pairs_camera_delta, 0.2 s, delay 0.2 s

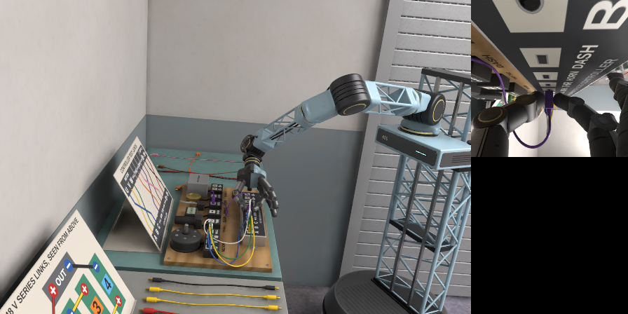R 52 183 1681, -8 81 -59, 100 7 -4, 10, tips 0 -18 175, 30 95 176, 0 15 177, -30 95 176. Base. Camera 1612, 8 -94 -32

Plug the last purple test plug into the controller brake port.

position x=+2 y=-7 z=-9 grip=+3 thumb thumb_x=+0 thumb_y=-2 thumb_z=+0 index index_x=+0 index_y=+0 index_z=+0 middle middle_x=+0 middle_y=+0 middle_z=-1 ring ring_x=+0 ring_y=+0 ring_z=+0 | base forward=+0 left=+0 turn_left=+0.0
